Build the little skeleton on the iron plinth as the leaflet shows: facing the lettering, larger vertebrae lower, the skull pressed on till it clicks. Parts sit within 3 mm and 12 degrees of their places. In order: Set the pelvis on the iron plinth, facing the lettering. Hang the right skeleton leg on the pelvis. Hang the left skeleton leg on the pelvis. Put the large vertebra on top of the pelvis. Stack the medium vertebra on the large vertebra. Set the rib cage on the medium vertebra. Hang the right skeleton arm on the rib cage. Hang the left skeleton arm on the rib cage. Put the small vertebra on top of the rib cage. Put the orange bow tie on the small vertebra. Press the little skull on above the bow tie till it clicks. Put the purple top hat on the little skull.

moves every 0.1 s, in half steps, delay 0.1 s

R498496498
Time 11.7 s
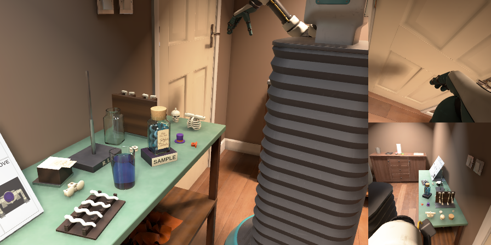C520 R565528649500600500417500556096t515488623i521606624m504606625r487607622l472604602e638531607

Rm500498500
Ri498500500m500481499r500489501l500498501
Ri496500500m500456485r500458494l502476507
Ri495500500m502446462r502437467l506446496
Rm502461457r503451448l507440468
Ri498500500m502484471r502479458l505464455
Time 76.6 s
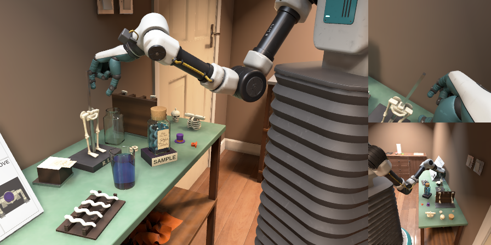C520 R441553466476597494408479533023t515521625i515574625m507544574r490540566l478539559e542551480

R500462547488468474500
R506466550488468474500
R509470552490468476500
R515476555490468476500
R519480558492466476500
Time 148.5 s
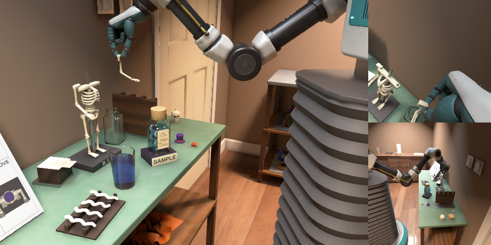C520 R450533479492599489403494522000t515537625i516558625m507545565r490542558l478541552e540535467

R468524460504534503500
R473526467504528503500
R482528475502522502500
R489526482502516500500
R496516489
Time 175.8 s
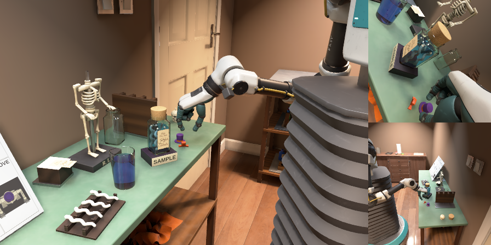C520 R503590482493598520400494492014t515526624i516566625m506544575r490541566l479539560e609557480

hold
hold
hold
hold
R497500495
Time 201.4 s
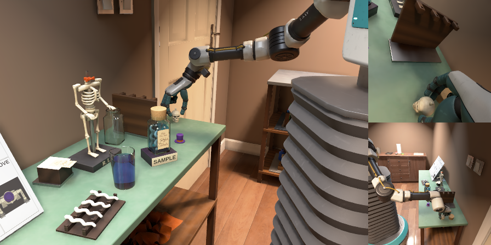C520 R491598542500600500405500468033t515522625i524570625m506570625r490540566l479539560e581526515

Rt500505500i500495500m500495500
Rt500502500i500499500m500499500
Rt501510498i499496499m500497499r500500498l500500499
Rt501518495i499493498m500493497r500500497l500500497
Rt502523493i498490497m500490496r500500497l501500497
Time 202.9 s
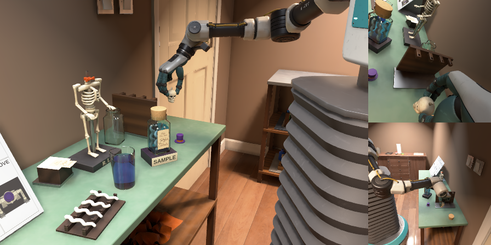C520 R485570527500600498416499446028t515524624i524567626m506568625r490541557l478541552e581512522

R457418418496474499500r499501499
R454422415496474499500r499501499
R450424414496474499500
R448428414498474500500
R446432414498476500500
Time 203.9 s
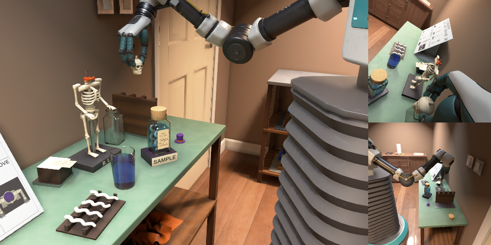C520 R459538486502600496444498417028t515524624i524567626m506568625r490542556l478542551e538524490

R439448406502484502500
R439452406504486503500
R439456405504486503500
R441462405504488503500
R445470407504490503500r500501500
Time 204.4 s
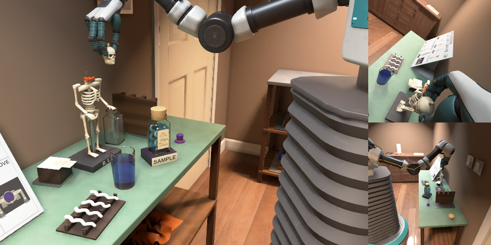C520 R443527464501600498455499411028t515524624i524567626m506568625r490542556l478542551e520512468

R451482419504492503500
R459492432504492503500t501518495i499490497m500491497
R472508463t502521495i499489497
R486520486500496502500t502523494i498488497m499489497
R496518501t501516496i498492498m499493498r500500499
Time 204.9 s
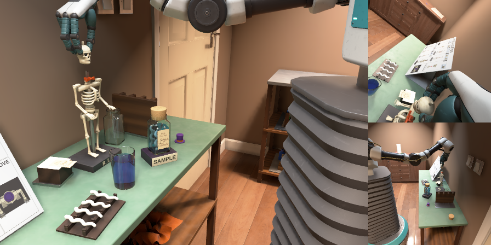C520 R434528451500600500460500408028t515525625i525567626m506567625r490543556l478542551e514502457

hold
hold
hold
hold
hold
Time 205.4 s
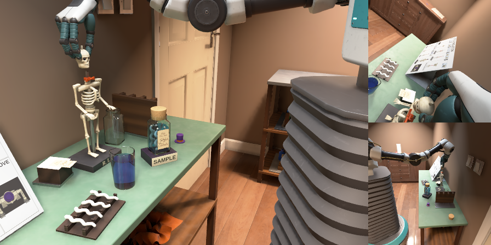C520 R433529451500600500460500408028t515524624i524567626m506568626r490543556l478542551e514502457

hold
R506496499
hold
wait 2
R504500511500498500500
R507502521498498498500
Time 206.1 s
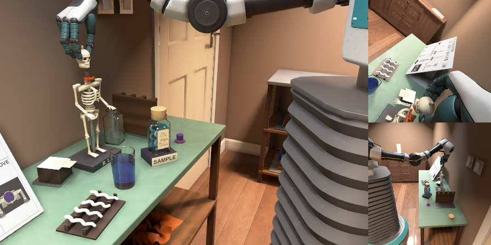C520 R434529451500600500460500408028t515524624i524567626m506568626r490543556l478542551e514502457

R507506521498498498500
R506508511
R504508501
R503506496
R501504496
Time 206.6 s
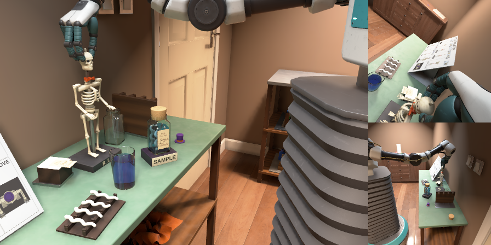C520 R434531455501600499461499408028t515524624i524567626m506568626r490543556l478542551e514501459

R501504496
R502502498
R504504499
hold
hold
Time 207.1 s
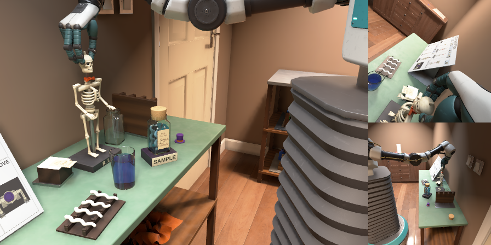C520 R434533455501600499462500408028t515524624i524567626m506568626r490543556l478542551e514501459

hold
R505500497502500502500t501519495i499489497m500491496
R505506497501498506500t502525492i498486496m500488495
R505510497t502526492
R504510499t502527491i498486495m500487495
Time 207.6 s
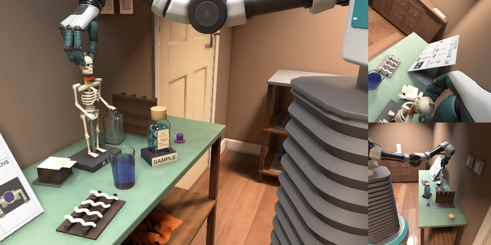C520 R434534455499600499462499407027t515525624i524567626m506567625r490543556l478542551e515505459

R502510498
R502510498
R503512496t502528491i498485496
R502516498t503532489i497483495m500485494
R502520498t503535486i497481494m500483493
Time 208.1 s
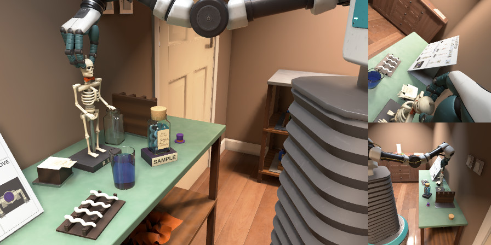C520 R434536455498600499462499407027t515525624i525567625m506567625r490543556l478542551e515505459

R502524498t503537486
R502528498m499483493
R502530498t504537485
R502530498
hold
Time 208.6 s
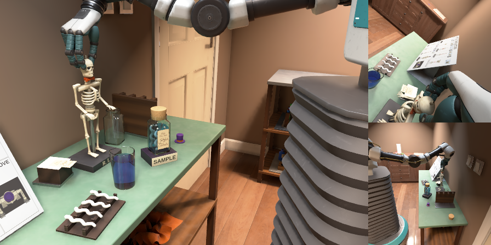C520 R434536455497600499462498407026t515525624i525566625m506566624r490543556l478542551e515505459

hold
R502520498t503530490i497485496m500487495
R502512498t502522494i497489498m500491497
R502506498t502517496i498492498m500493498
R503502496t501513497i498493499m500494499
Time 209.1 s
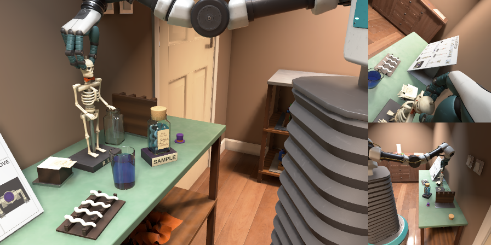C520 R434536455498600499462498407027t515525624i524567625m506567625r490543556l478542551e515505459

R503500496t501511498i499494499m500496499
R502498498t501509498i499495499
R502496498t501508498i499496499m500497499r500500501l500500501
R502494498m500498499r500500502l500500502
R504490499t500507499i499497499r500499502l501499502
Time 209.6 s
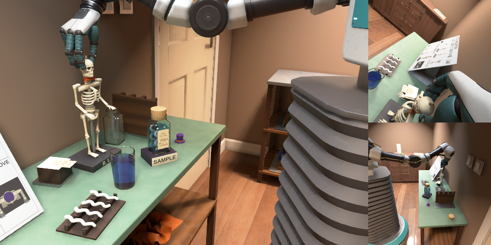C520 R434536455499600499462499407029t515523624i524567626m506567625r490543556l478542551e515505459

R504488499t500506499r500499502l501499502
Rr500499502l501499502
Rr500499502
Rr500500502l500500502
Rt500505499r500500502
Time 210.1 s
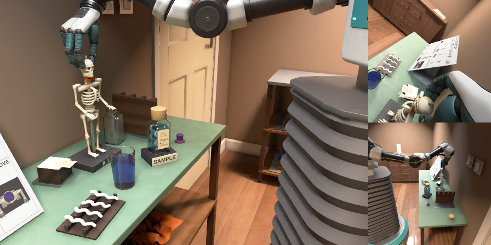C520 R434535455499600499462499407029t514524624i524568626m506568625r490541560l478540555e515505459

hold
Rt500503500i500498500m500499500
Rt501500500i501500500m500500501r500500499l500500499
Rt500498500i500502500m500502500
Rt500496500i500504500m500504500
Rt500490500i499511500m500511499r500500501l501500501
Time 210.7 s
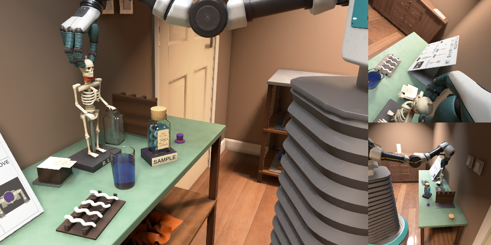C520 R434535455498600499462499407034t514522625i525570626m506570626r490541560l478540554e515505459

Rt500492500r500500502l501499503
R503496496l501499504
Rm500502500r500500502
Rr500500502l500500502
Rt501500500r500500502
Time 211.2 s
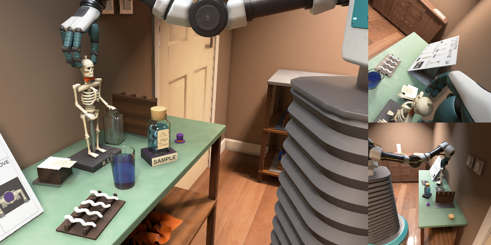C520 R434535455499600499462499407051t514514625i524580626m506580625r490541564l479539558e515505459

R504492499l500500501
R504484499r500499501
R504472499r500499501
R505464497r500499501
R503460496
R503460496
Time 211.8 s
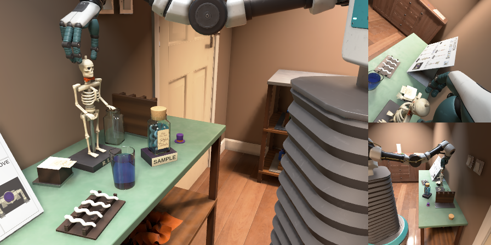C520 R434530455498600499462499407051t515514625i524580626m506580625r490540566l479539559e515502459

R504468499
R504480499
hold
hold
hold
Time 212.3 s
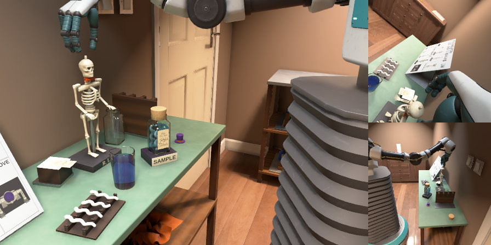C520 R434525455499600499462499407051t515514625i524580626m506580625r490540566l479539559e514500459

R510486510498498502500t500505500i500494500m500495500
R520476528492496501500
R537474547488496500500t500505500i500494500m500495500
R553486558484496501500t500502500m500499500
R569508562486496502500t500503500i500498500m500499500r500500499l500500499
R581530562488496500500t500502500m500499500r499500500l501500500
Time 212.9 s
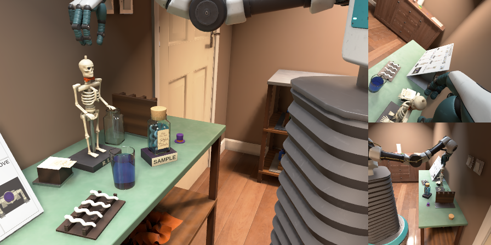C520 R441522464498600491465490407039t515519625i524573626m506574625r490540566l479539559e519507472

R586548555t500503500i500499500m500498500r500500499l500500499
R589560550t500501500i500500499r500500501l500500501
R586566545500498498500i500501500
R582570544502498498500t500499500i500501500
R580574542506498499500
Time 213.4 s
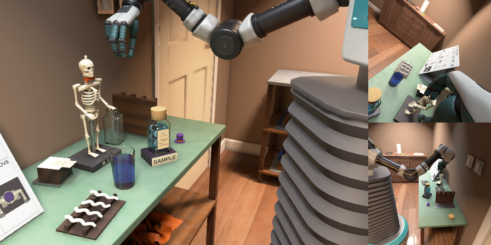C520 R461536477498599487467488406036t515521625i524573625m506572625r490540566l479539560e539525491

R577576539506498499500
R577580539509498497500
R575580539509498497500
R571582536508498499500
R569584536508498499500
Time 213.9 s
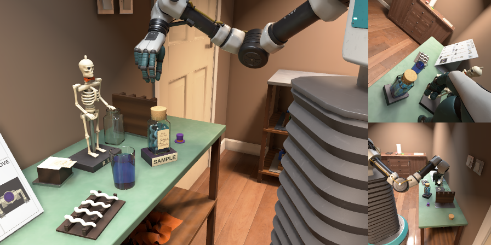C520 R479555488499600494468494405037t515521625i524573626m506572625r490540566l479539560e562530506

R564586531508498499500
R556584528506498499500
R546576518504498499500
R534568512504500499500
R522556504
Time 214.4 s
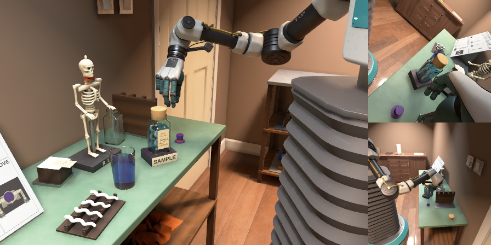C520 R493576495500600499470499405037t515521625i524573626m506572625r490540566l479539560e577530512

R512542498502500500500
R505522497
hold
hold
hold
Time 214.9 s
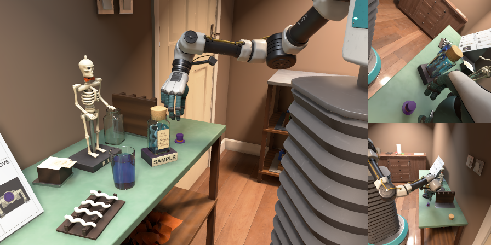C520 R495584495500600500469500405037t515521625i524573626m506572625r490540566l479539560e578532510

hold
hold
hold
R498496498
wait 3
R505516493
R508534487
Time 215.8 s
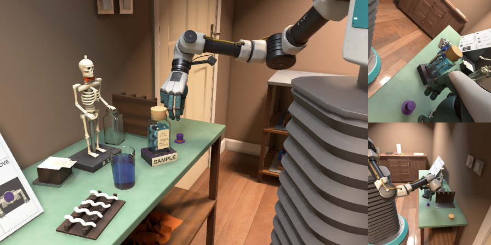C520 R494584495500600500469500405037t515521625i524573626m506572625r490540566l479539560e578533510

R511548484500498500500
R508550487
R506552491
R503550492
R503540494
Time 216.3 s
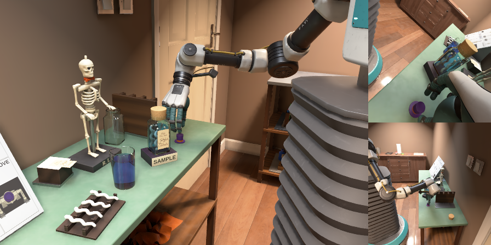C520 R496596492500600500470500405037t515521625i524573626m506572625r490540566l479539560e578540503

R503530496
R500514498
hold
hold
hold
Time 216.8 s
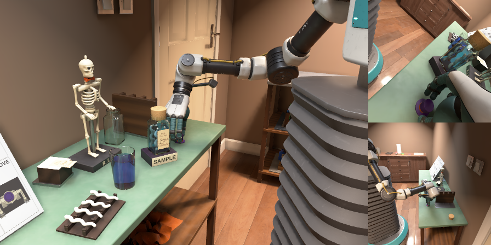C520 R496602492500600500470500404037t515521625i524573626m506572625r490540566l479539560e577542501

Rt500506500i500494500m500495500
hold
Rt500506500i500494500m500495500
Rt500505500i500494500m500495500
Rt500505500i500494500m500495500
Rt499505500i500494500m500495500
